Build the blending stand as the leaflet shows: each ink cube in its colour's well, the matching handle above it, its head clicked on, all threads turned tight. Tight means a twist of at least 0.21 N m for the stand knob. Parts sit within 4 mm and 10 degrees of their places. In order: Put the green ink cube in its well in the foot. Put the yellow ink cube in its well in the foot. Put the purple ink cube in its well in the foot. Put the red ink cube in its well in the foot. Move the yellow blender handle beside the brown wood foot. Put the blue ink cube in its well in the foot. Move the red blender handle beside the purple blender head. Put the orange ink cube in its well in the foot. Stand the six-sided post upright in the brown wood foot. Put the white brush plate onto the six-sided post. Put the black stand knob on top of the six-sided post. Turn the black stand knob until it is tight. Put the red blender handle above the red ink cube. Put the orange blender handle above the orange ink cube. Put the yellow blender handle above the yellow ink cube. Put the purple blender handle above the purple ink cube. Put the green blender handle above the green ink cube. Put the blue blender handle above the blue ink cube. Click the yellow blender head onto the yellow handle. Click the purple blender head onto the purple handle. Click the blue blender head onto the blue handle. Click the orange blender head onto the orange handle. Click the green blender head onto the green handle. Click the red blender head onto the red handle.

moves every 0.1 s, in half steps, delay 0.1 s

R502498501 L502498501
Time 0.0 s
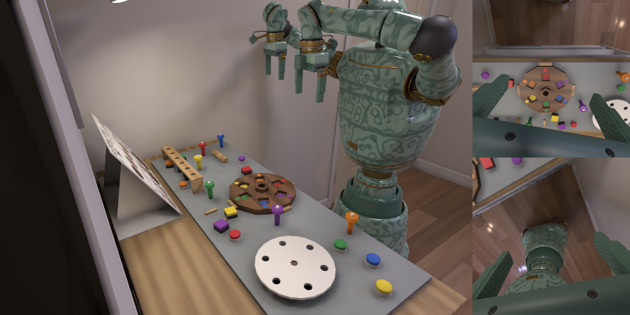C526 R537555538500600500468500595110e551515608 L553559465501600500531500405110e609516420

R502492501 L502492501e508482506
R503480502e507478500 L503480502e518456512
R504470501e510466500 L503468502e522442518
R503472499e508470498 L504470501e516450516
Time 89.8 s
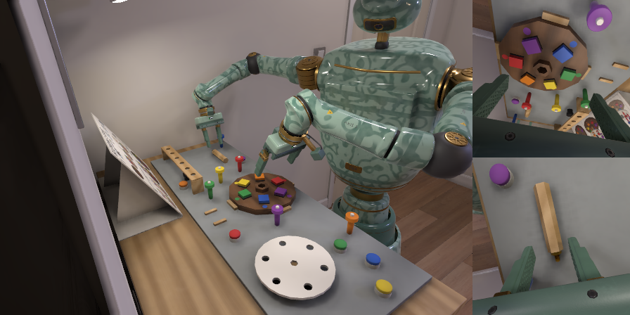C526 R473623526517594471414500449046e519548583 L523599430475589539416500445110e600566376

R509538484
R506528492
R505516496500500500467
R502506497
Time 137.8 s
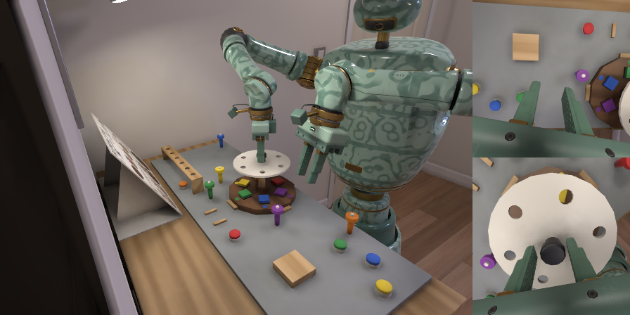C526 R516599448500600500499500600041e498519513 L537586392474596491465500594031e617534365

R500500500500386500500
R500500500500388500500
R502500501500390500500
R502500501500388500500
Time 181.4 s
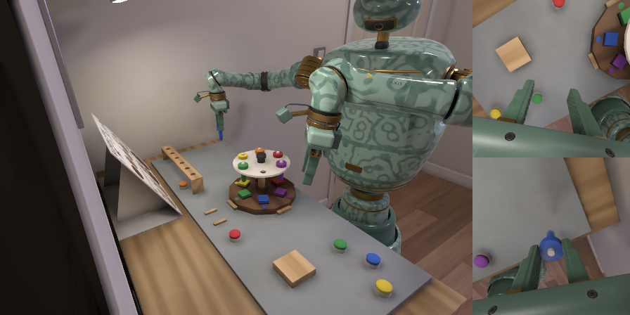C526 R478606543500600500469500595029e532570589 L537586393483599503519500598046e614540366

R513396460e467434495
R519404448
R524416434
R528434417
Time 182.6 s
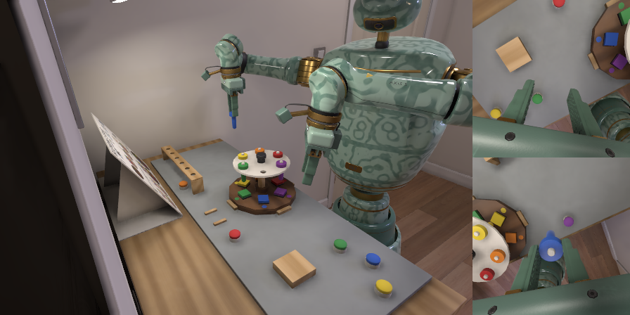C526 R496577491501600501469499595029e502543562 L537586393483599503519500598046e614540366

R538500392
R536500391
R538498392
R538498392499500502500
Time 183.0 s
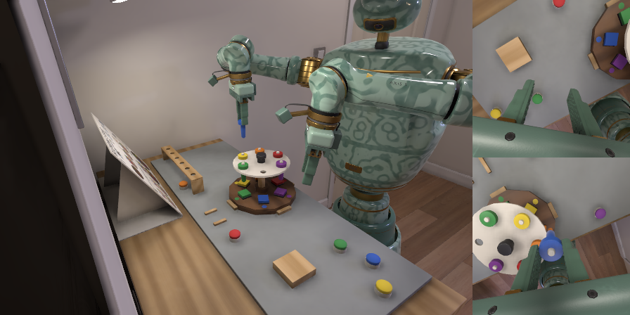C526 R504577468501600501469500595029e494538541 L537586393483599503519500598046e614540366

R538500392
R535500393
R535502396
R532514408e513506407
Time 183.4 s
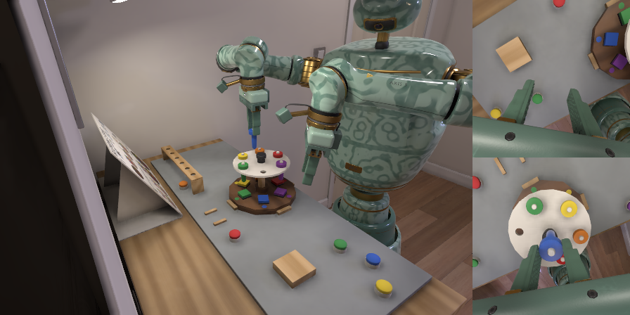C526 R512577445501600501469499595029e493533517 L537586393483599503519500598046e614540366

R525528425e512524423
R513538453
R504540481
R499526497
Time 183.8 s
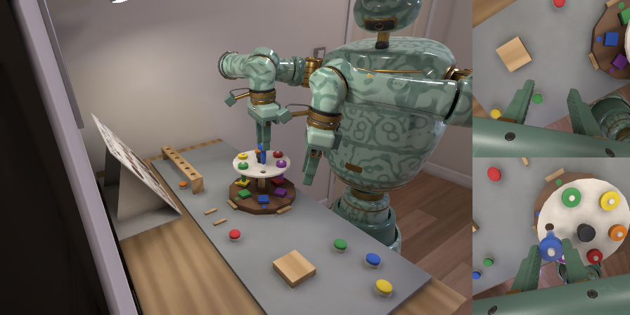C526 R517583432501600501469499595029e495537501 L537586392483599503519500598046e614540366

hold
hold
hold
R499512502
R497526501
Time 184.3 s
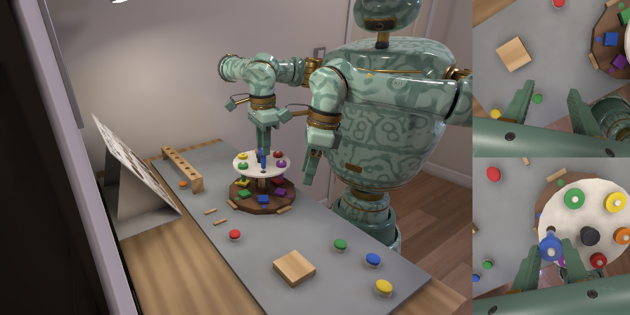C526 R516586432500600500469500595029e495539501 L537586392483599503519500598046e614540366

R500538500
R500544500
R502548501
R500544500
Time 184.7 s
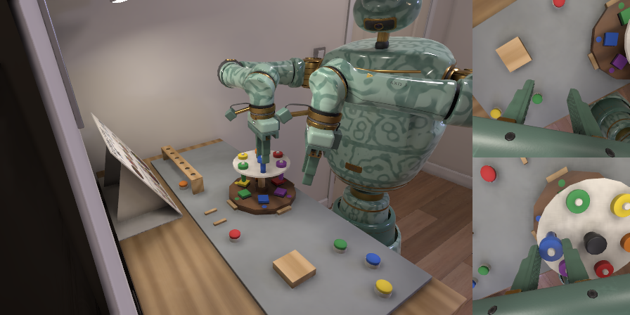C526 R516593432501600500469500595029e494544500 L537586392483599503519500598046e614540365

R500534500
R500522500500500500517
R502508501
hold
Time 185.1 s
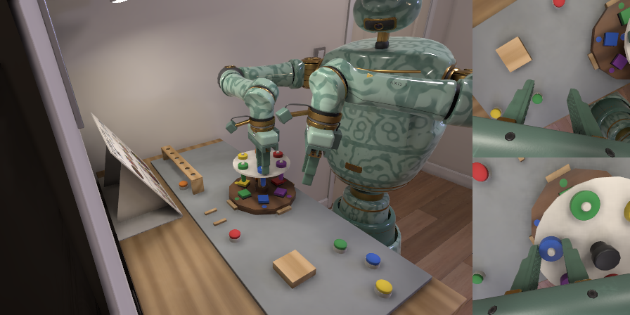C526 R516601432501600500469500595031e494548501 L537586392483599503519500598046e614540365

hold
R500496500
R500478500
R501454503
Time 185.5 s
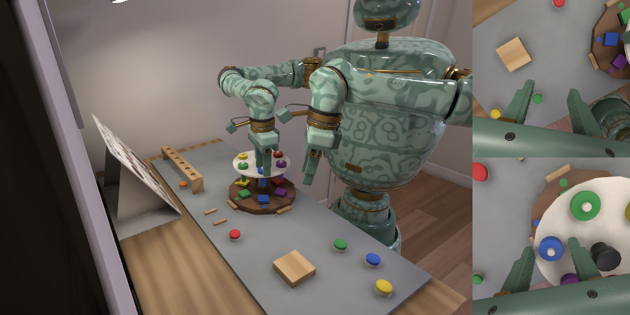C526 R516601432501600500469500595046e494549501 L537586392483599503519500598046e614540366

R493434514
R483426532499500497500e495464533
R469450556502500494500
R455480576503500492500
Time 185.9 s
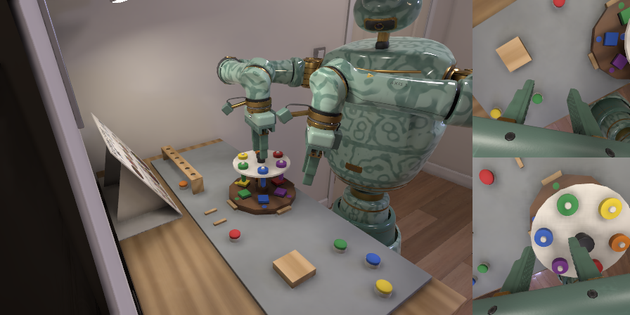C526 R514587436502600500469501595046e493541504 L538586392483599503519500598046e614540365

R448494586503500492500
R449498589503500492500
R449500589505500493500
R449500589505500493500
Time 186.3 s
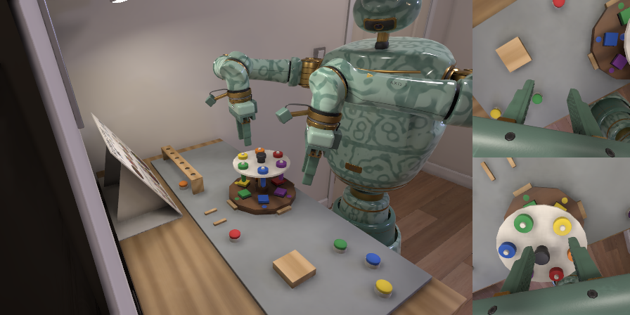C526 R503586454507600501469501595046e491541522 L537586393483599503519500598046e614540365

R447500587503500492500
R447500587503500492500
R447500587505500493500
R450500587503500495500
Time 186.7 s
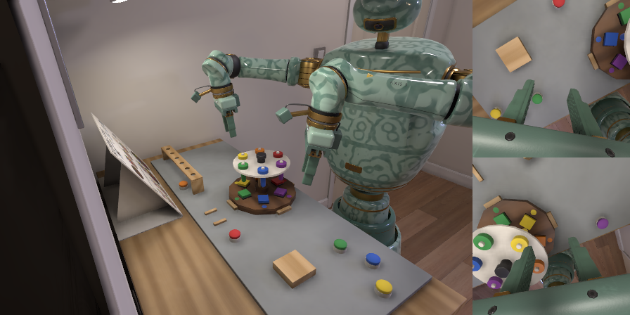C526 R491586472513599503469501595046e493543540 L537586393483599503519500598046e614540365

R450500587502500497500
R449500584502500497500
R458500568
R470500550503500499500
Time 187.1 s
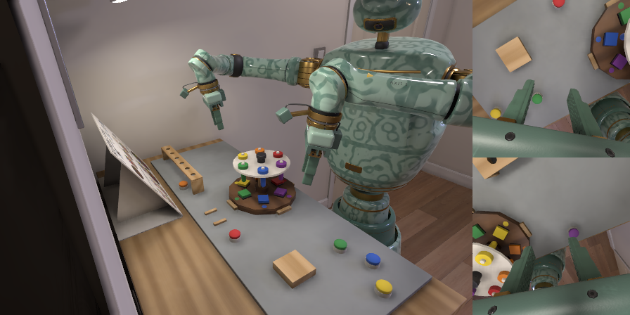C526 R480586490516599504469501595046e497545553 L537586393483599503519500598046e614540365

R484498528503500499500
R495498511
hold
hold
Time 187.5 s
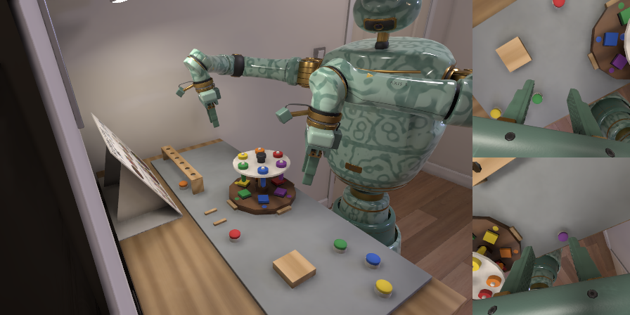C526 R477586495516599505469500595046e499545557 L537586393483599503519500598046e614540365

R520500509499500502500 L519498486499496502500
R541500521498500503508 L539498468498490503508
R562498533497500508500 L560498451498486503500e568496472
R575504539498498511500 L571498439498480506500e584496470
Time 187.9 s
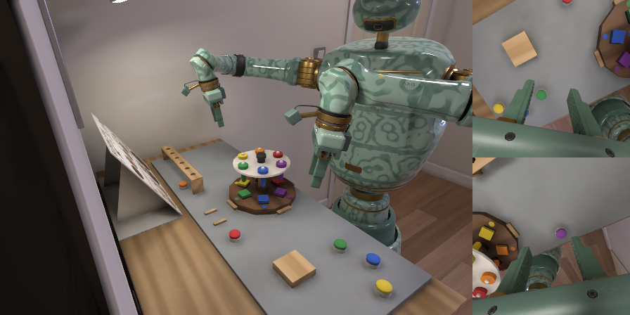C526 R483586498514599504469500595054e500546561 L543586388482598501515501599054e619540363

R566534535496498512500 L577500434496468509500
R551566528496500509500 L578502430496456512500
R535584519497500508500 L575506430495450514500
R524592514497500508500 L573516433495450514500
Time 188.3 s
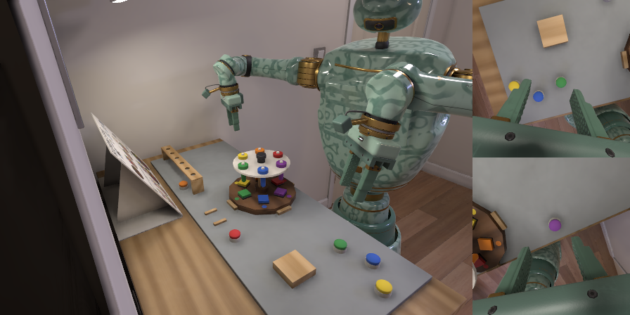C526 R495596505506600502468500595054e509549573 L559586373474596493488504599054e639540357

R521594512497500508500 L565540440498456513500
R521590512498500506500 L555562448499466512500
R516576509499498504500 L543582459499474509500
R508556506 L532592471499478509500
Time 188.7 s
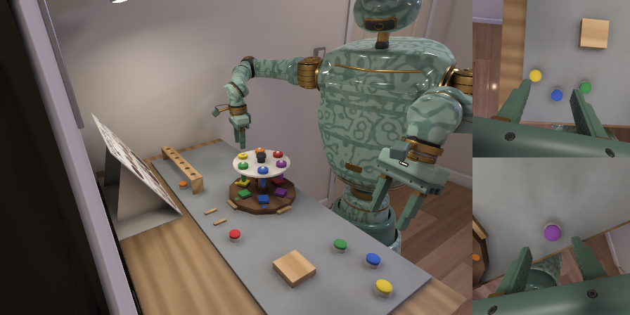C526 R500616507501600501468500595054e513551577 L572596361469594483459503591054e658546356

R503530502499500502500 L526594477499480509500
L523590477498482506500
L515576481499488504500
L505556486499494504500
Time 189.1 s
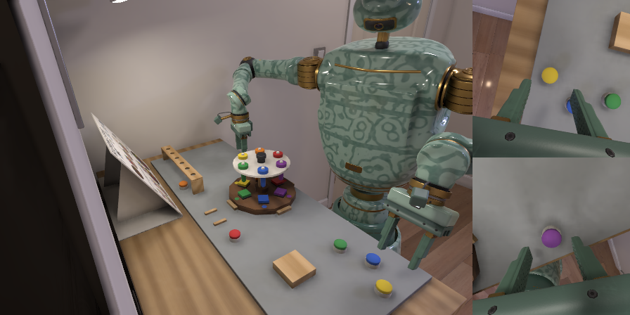C526 R500621507500600500468500595054e513552577 L577616356467592478447501585054e666555357

R499500502 L500530493e497506501
hold
hold
hold
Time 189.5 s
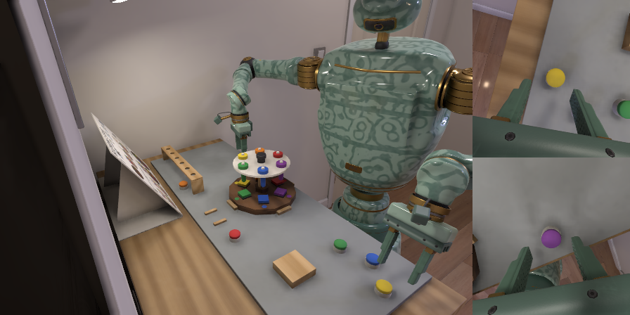C526 R500621507500600500468500595054e513552577 L577622355466591478446500584054e667558358

L490516500500498500500
L481534499
L478542497501500498500
L483540493
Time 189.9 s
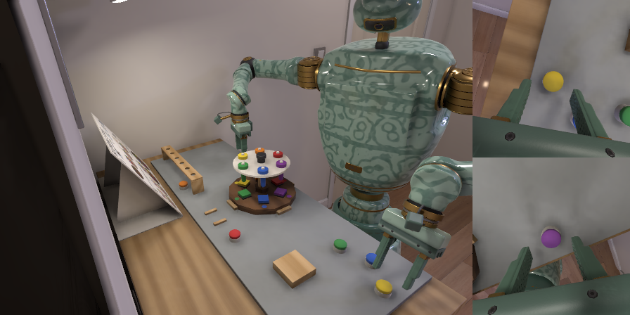C526 R500621508500600500468500595054e513552577 L574626355466591477445500583054e664560357

L488530492
L493518495
hold
hold
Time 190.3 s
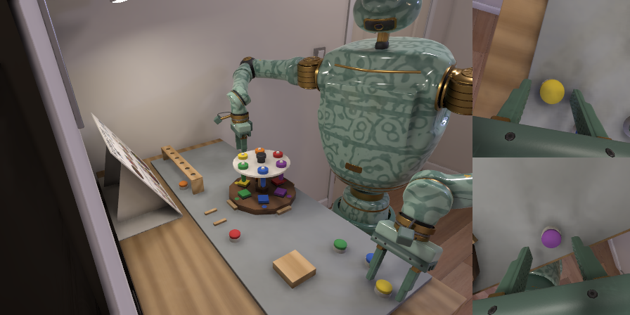C526 R500621507500600500468500595054e513552577 L572632353467592478445500584054e660563357

hold
L502498501499500502466
hold
L500500500500500500500
L500500500
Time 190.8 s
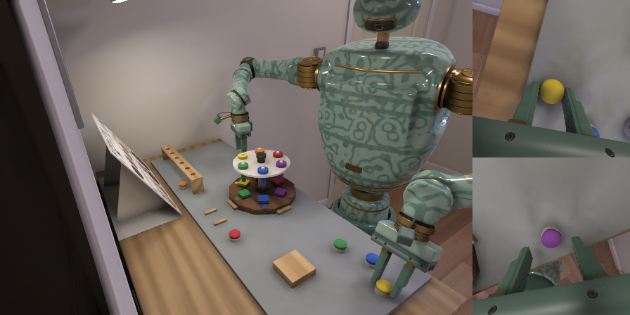C526 R500621507500600500468500595054e513552577 L572632353466591477445500584031e661563357

L499486502
L499464504
L495436511500504500500
L488416521501506498500
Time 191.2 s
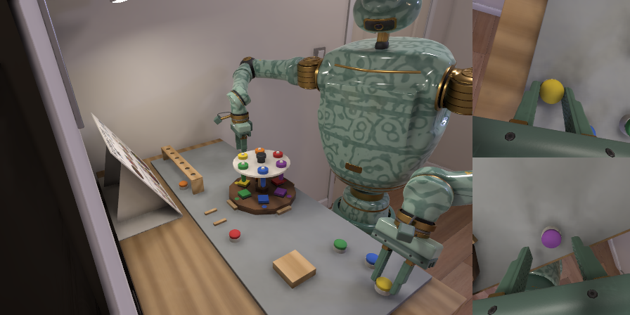C526 R500621507500600500468500595054e513552577 L572629354466591478445500584031e661561357

L481402528501508498500
L478398531501510498500
L478402536501512498500
L473406542501512498500
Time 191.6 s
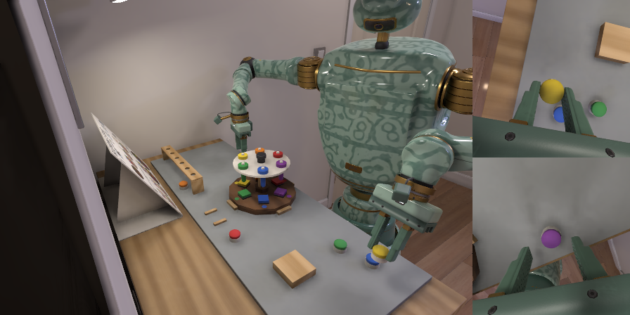C526 R500621507500600500468500595054e513552577 L568609359465592480450500587031e659554356

L463416554501512498500e452450499
L455430566500514500500
L448450576500518500500
L442468584500520500500
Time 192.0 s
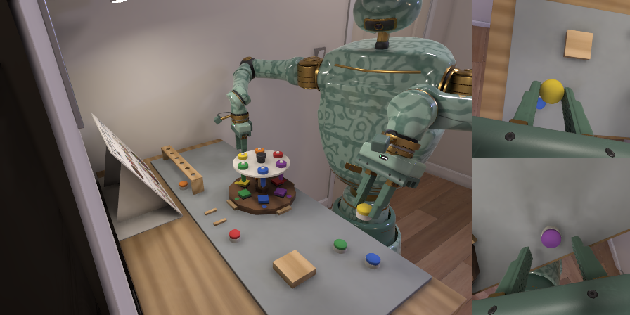C526 R500621508500600500468500595054e513552577 L561591370464592483458500591031e649544356

L439482589500520500500
L438492591500520500500
L439498589501518503500
L439498589501518503500
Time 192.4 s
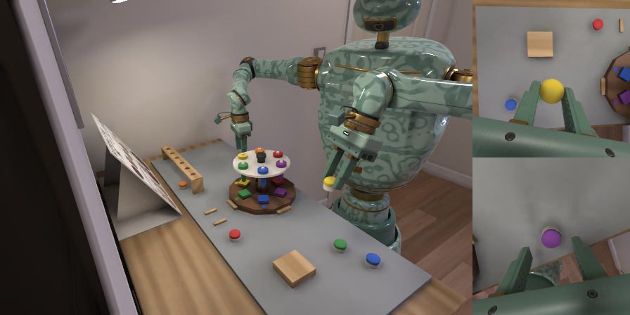C526 R500621507500600500468500595054e513552577 L548587388463592488472501596031e631540359

L438498591502518501500
L439500592500518500500
L440500590499518502500
L439500592501518503500
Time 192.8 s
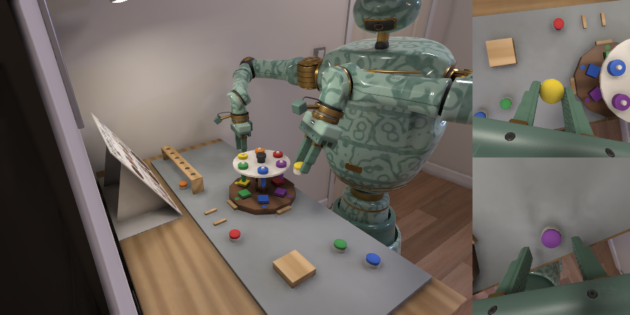C526 R500621507500600500468500595054e513552577 L535587407462592494485501599031e613539366

L438500591502518501500
L439500589502520501500
L439498589501520503500
L439498589501518503500
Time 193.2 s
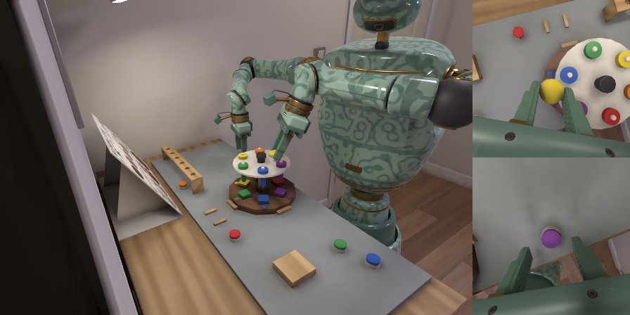C526 R500621508500600500468500595054e513552577 L522587427461592499499500600031e597540378

L439498589501518503500
L439500589501518503500
L443506582501516503500
L452520569501514503500
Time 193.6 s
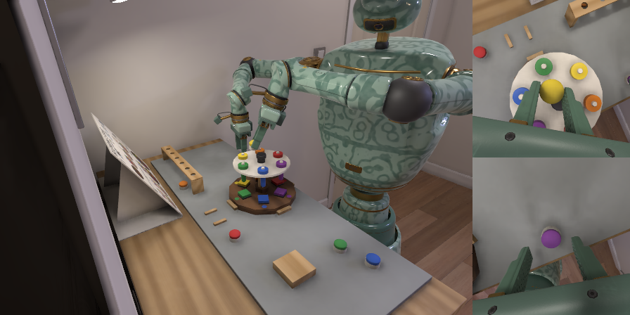C526 R500621508500600500468500595054e513552577 L509587446461592505512500599031e584542395

L468534546501512503500
L484540520e487522523
L495532504
L498516499
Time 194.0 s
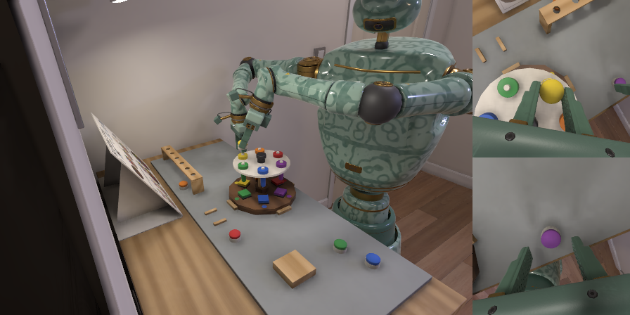C526 R500621508500600500468500595054e513552577 L501593457461592508520500598031e578547405

L501504498
hold
hold
hold
R500520500 L502506501
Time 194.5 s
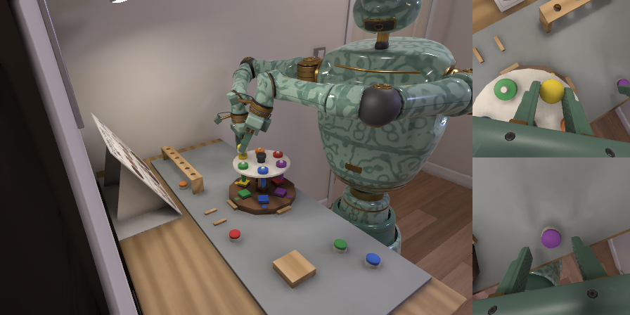C526 R500621508500600500468500595054e513552577 L501595457460591508520500598031e578548405

R500540500 L502512501
R500546500 L501514503
R500540500 L502514501
R502526501499500502500 L502514501
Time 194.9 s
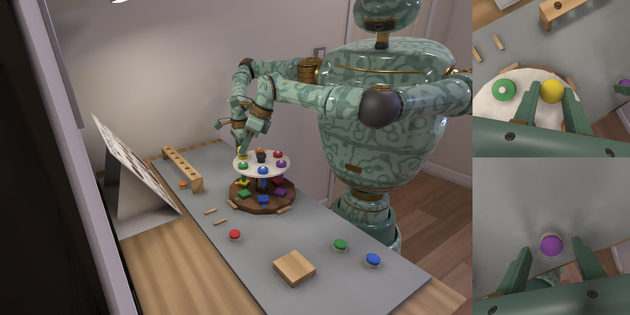C526 R500628507500600500468500595054e511553576 L501598457460591508520500598031e578549405

R503514499 L501514498
R501506498 L501520498
L502526497
hold
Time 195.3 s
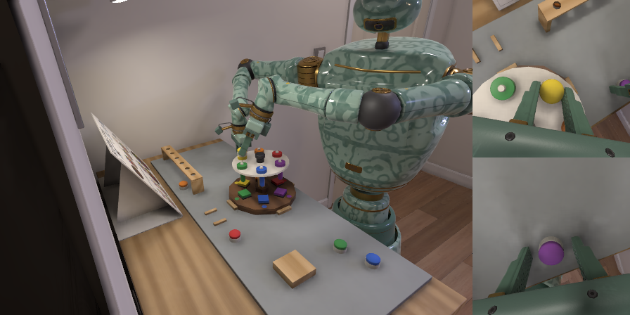C526 R500632507500600500468500595054e511553575 L501599458459591509520500598031e578550405

hold
L506522495
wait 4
R499498497
hold
hold
hold
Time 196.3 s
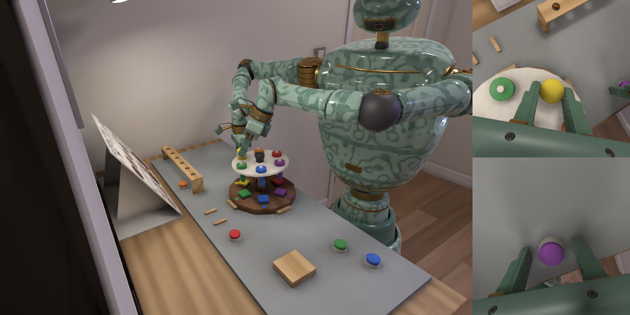C526 R500632507500600500468500595054e511554575 L501599458458590509520500598031e578551405

L506510495
L506498495
L505498493
L503498495
hold
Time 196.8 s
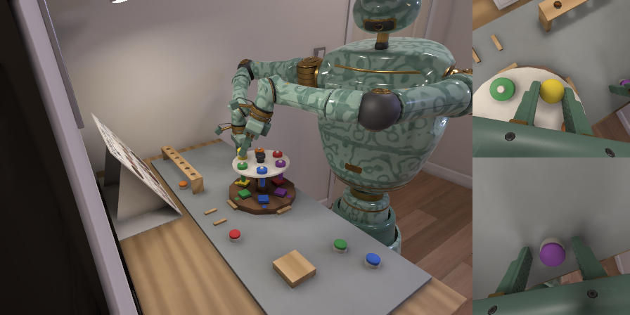C526 R500632507500600500468500595054e511554575 L501599457459591509520500598031e578550405

hold
hold
R501500498500500500465 L501502498498500499516
hold
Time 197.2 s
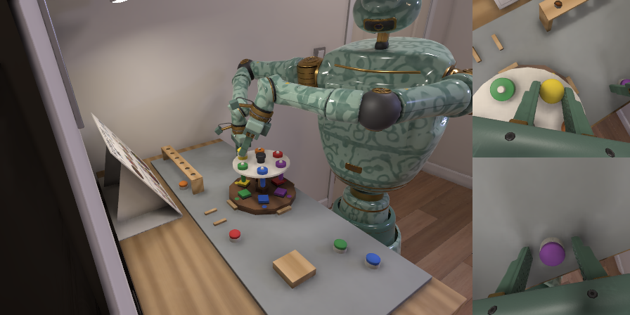C526 R500632507500600500468500595049e511554575 L501599457460591508520500598036e578550405

R502500501
hold
R502488501 L506486499
R502464497 L511466498
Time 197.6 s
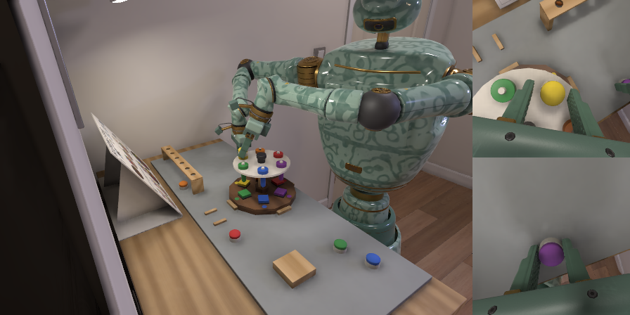C526 R500632507500600500468500595030e511554575 L501599457460591508520500598047e578550405

R505436489 L526460479
R510414478 L548472451499498497500
R514404469 L564486428501496496500
R515400464501500498500 L570496419502496494500
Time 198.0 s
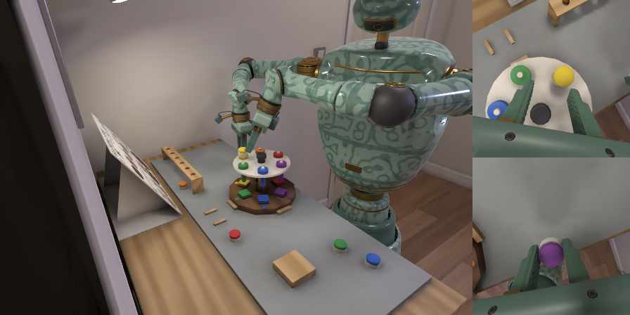C526 R501617504499600500468500595030e511552576 L508592450461592507519500598047e581546398

R519402458 L572500421500496493508
R525410447e457480446 L572502421500496493500
R532426429 L574502417500494493500
R538444417 L575502416500494490500
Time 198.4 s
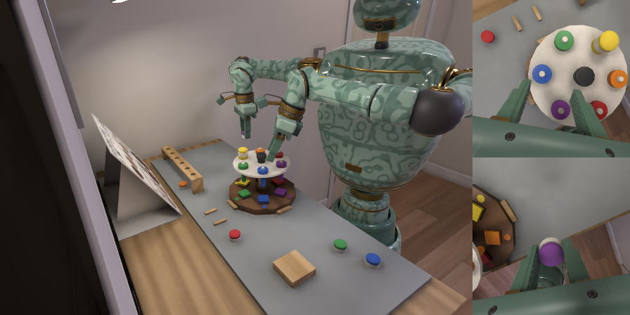C526 R506598495500600500468500595030e505549569 L523592433464593507516499599055e593545381

R542466407 L574502417500492490500
R544482404 L571502418500492490500
R545494402 L573502419500492490500
R546500401 L574502417500492490500
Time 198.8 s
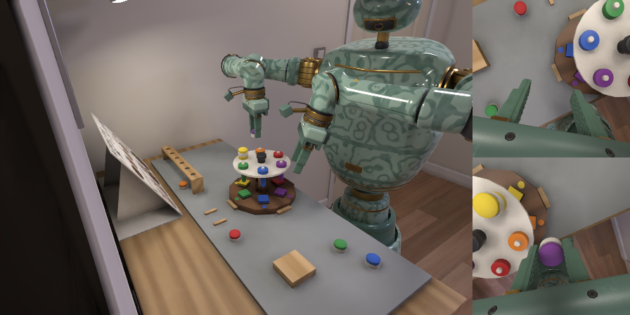C526 R514591475500600501468499595030e495544547 L538592416469595505511498599055e609544368

R546500401 L573500419500492490500e581492463
R546500401 L573500419500492490500e582492469
R544500404 L573502419500492490500e583494475
R541500409 L573502419498492489500
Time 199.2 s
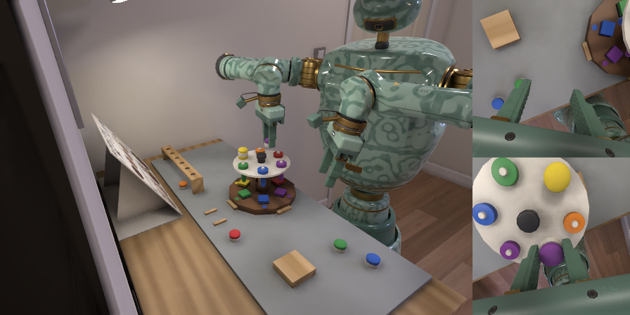C526 R524592454500600501468499595030e491541521 L553592399475597503505498600055e627543360

R534508426 L573510422498492489500
R523520453 L569526424500492490500
R510522475 L560548434498492492500
R503514492 L546570447497494493500
